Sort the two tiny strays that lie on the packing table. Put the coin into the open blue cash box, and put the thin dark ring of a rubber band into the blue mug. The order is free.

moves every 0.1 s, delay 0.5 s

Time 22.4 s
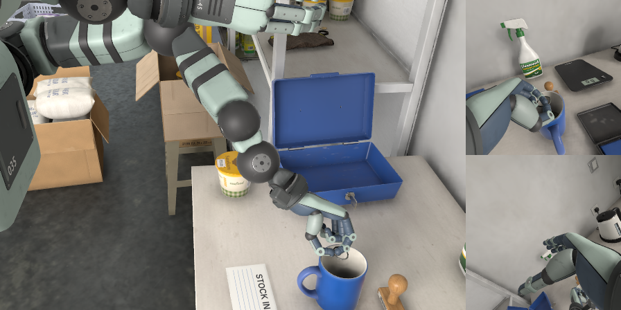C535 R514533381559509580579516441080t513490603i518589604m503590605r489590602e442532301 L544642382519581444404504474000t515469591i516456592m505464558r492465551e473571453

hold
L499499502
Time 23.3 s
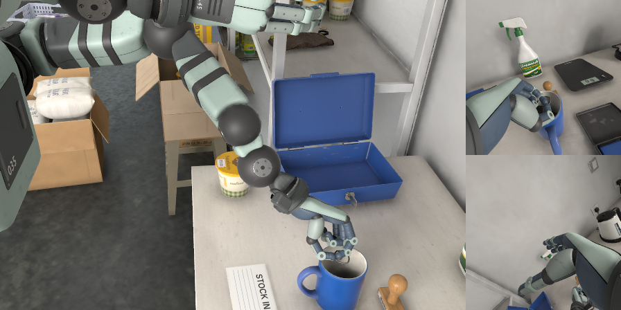C535 R514533381559509580579516441080t513490603i518589604m503590605r489590602e442532301 L545643381519581445404504474000t515469591i516456592m505464558r492465551e473572451

L499500501
hold
hold
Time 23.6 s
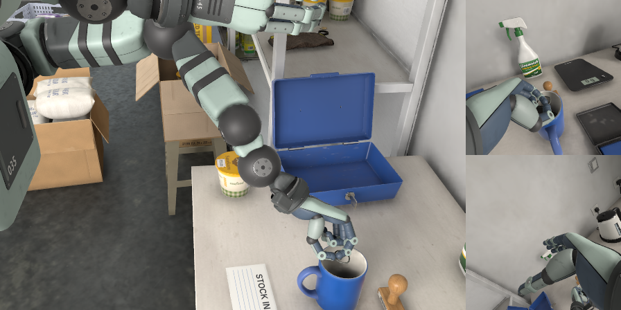C535 R514533381559509580579516441080t513490603i518589604m503590605r489590602e442532301 L545643382519581445404504474000t515469591i516456592m505464558r492465551e473573451

L499500501t500499499i500501499
L499502501t500499500i500501500
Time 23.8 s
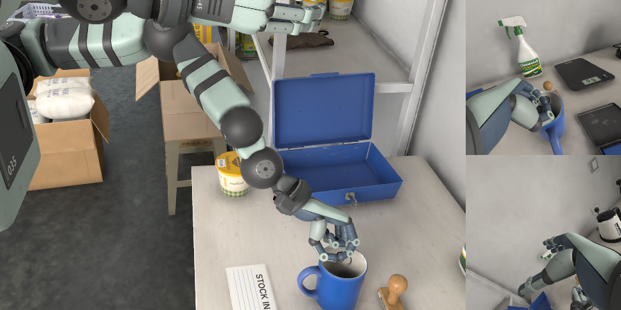C535 R514533381559509580579516441080t513490603i518589604m503590605r489590602e442532301 L546644382519581445404504474000t515469591i516456592m505464558r492465551e473573450

Lt500501500i500499500
hold
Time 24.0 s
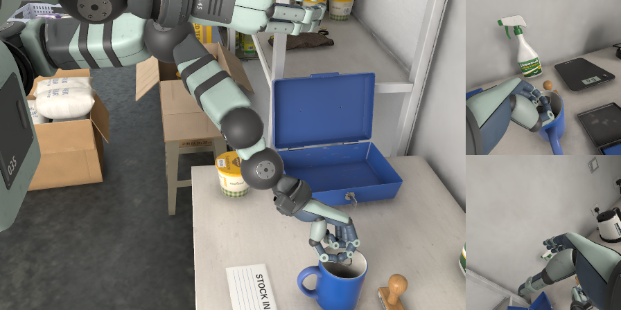C535 R514533381559509580579516441080t513490603i518589604m503590605r489590602e442532301 L546644382519581445404504474000t515469591i516456592m505464558r492465551e473574450

Lt500502500i500498500
Lt500504500i499494500m500500502r500501502
Lt500506500i499492500r500501503
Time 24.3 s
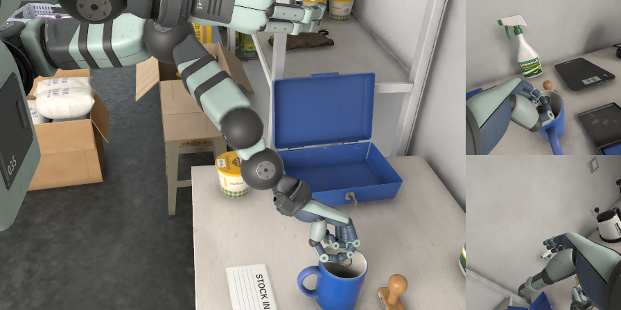C535 R514533381559509580579516441080t513490603i518589604m503590605r489590602e442532301 L546645382519581445404504474000t515469591i516456592m505464558r492465551e473574450

Lt500504500r500501504
Lt500501500m500500502
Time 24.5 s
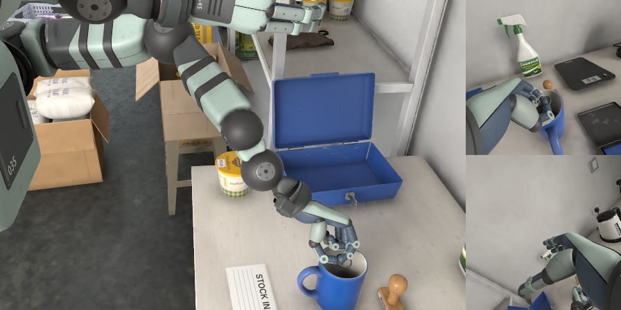C535 R514533381559509580579516441080t513490603i518589604m503590605r489590602e442532301 L546645382519581445404504474000t515469591i516456592m505464558r492465551e473574450

Li500499500
L498498501t500501500i500499500m500500502
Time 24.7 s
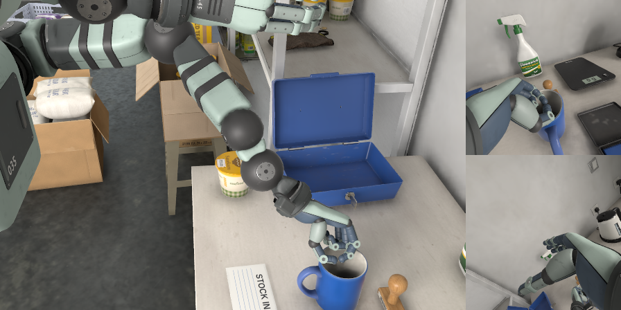C535 R514533381559509580579516441080t513490603i518589604m503590605r489590602e442532301 L546645382519581445404504474000t515470591i516455592m505464558r492465551e473574450

L497494502498500500500t499505500i499495500m500500502
L495489503495499499500t499508500i499492500
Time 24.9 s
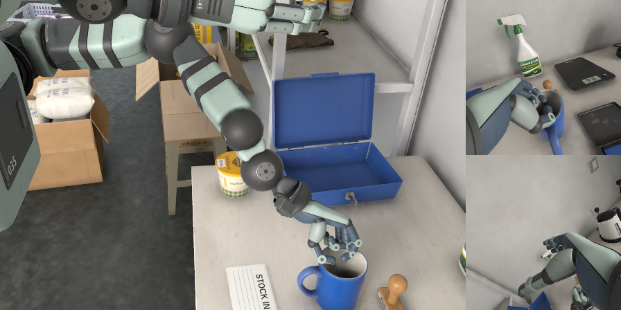C535 R514533381559509580579516441080t513490603i518589604m503590605r489590602e442532301 L546645382519581445404504474004t515473591i515449592m505464559r492466553e473574450

L490481506492498498500t499510500i499490499
L484475509491498498500t499511501i499489499
L475471512489497498500t499511501i499489501
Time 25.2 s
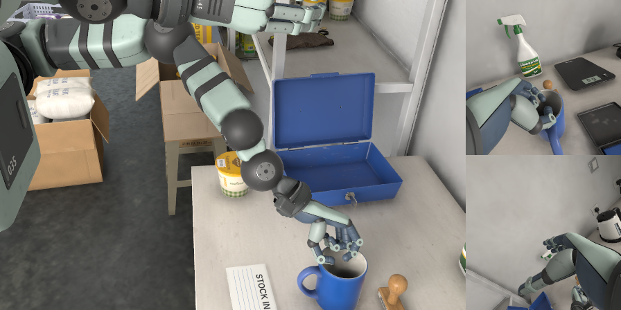C535 R514533381559509580579516441080t513490603i518589604m503590605r489590602e442532301 L546645382519581445404504474006t515474591i515447592m505464561r492466555e473574450

L468468513488497498500t499512506i499489506
L465471514490497499500i499491507
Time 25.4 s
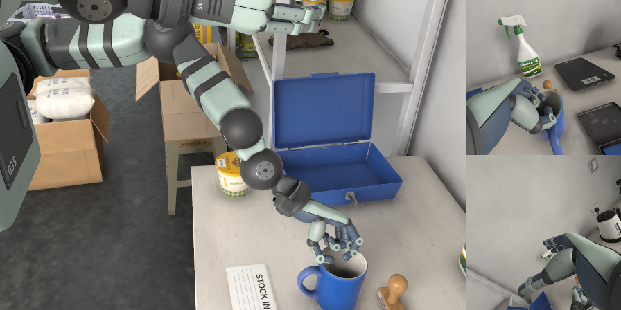C535 R514533381559509580579516441080t513490603i518589604m503590605r489590602e442532301 L546644382519581444404504474008t515475591i515446592m505464562r492466555e473573451

L466474513492497499500
L473480511495498500500t500503502e491492521
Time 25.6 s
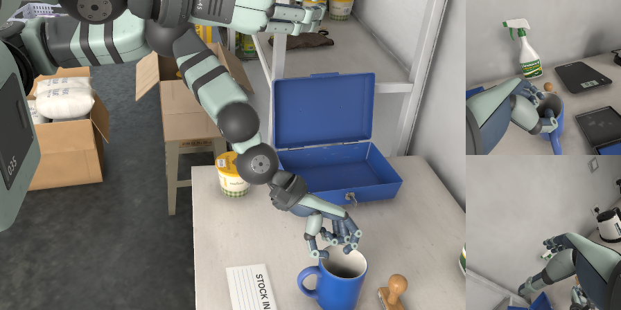C535 R514533381559509580579516441080t513490603i518589604m503590605r489590602e442532301 L544640383521577440404504472016t514481591i514440592m505464562r492466555e473571455

L480486508
L490493504
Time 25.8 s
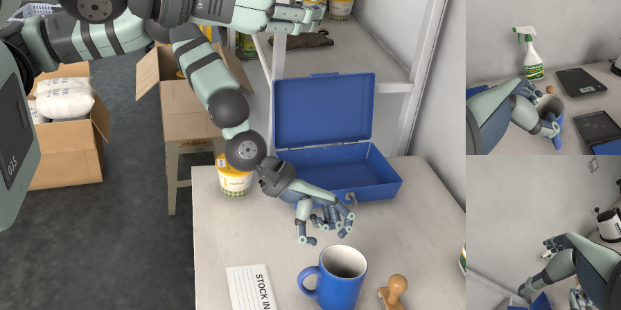C535 R514533382559509580579516441080t513490603i518589604m503590605r489590602e442532301 L539634385523571434405503469026t513487591i513433592m505464562r492466555e471568462

L496498501
L499500500
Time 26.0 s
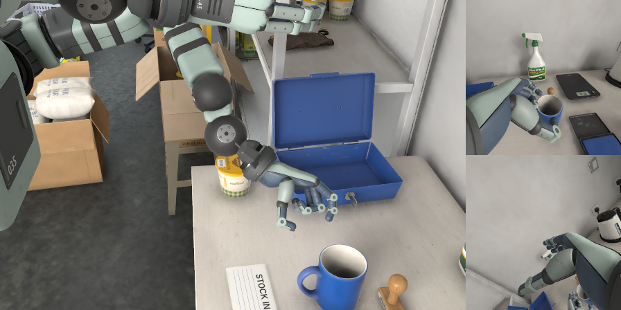C535 R514533382559509580579516441080t513490603i518589604m503590605r489590602e441532301 L532627388526566429406501467036t513494596i513426597m505464562r492466555e469564470

hold
hold
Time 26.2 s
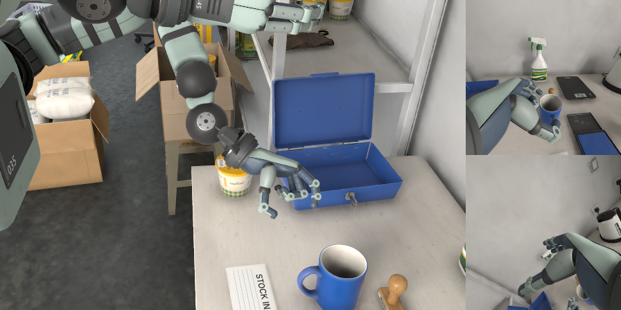C535 R514533382559509580579516441080t513490603i518589604m503590605r489590602e442532301 L526622390527562427406500465040t513496597i512424598m505464562r492466555e466562475

hold
hold
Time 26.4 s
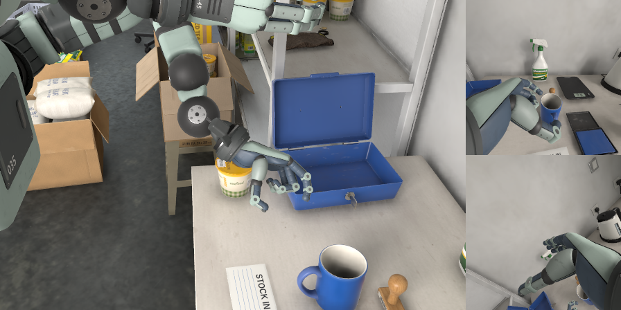C535 R514533382559509580579516441080t513490603i518589604m503590605r489590602e442532301 L523621391527562427406500465040t513497597i512424598m505464562r492466555e465560476

hold
hold
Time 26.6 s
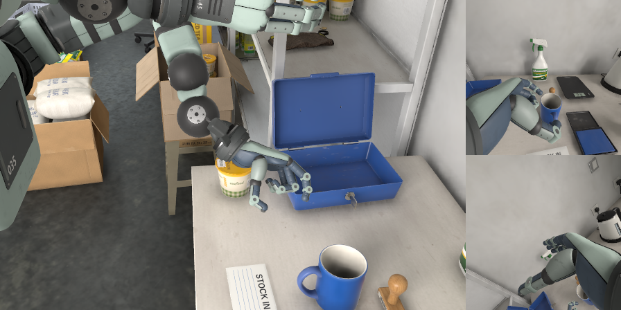C535 R514533382559509580579516441080t513490603i518589604m503590605r489590602e442532301 L523621391527563427406500465040t513497598i512424598m505464562r492466555e465560476

L498499500
hold
L499499500
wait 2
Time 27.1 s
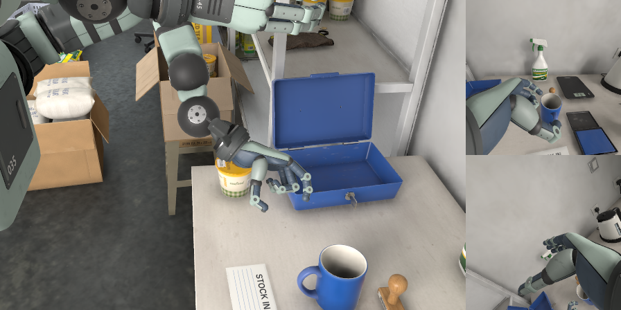C535 R514533382559509580579516441080t513490603i518589604m503590605r489590602e442532301 L523621391527563427406500465040t513497598i512424598m505464562r492466555e465560476

hold
hold
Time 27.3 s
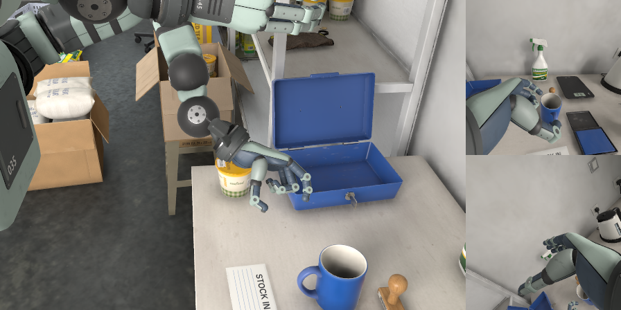C535 R514533382559509580579516441080t513490603i518589604m503590605r489590602e442532301 L523621391527563427406500465040t513497598i512424598m505464562r492466555e465560476

hold
hold
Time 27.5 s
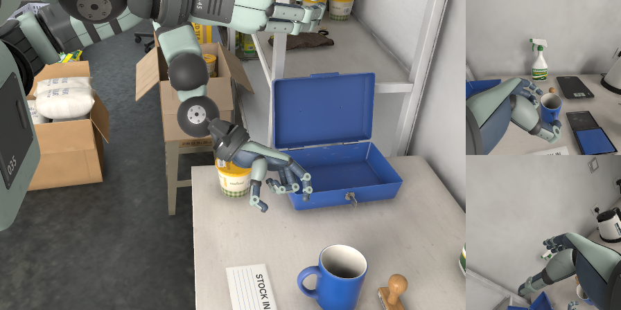C535 R514533382559509580579516441080t513490603i518589604m503590605r489590602e442532301 L523621391527563427406500465040t513497598i512424598m505464562r492466555e465560476

hold
hold
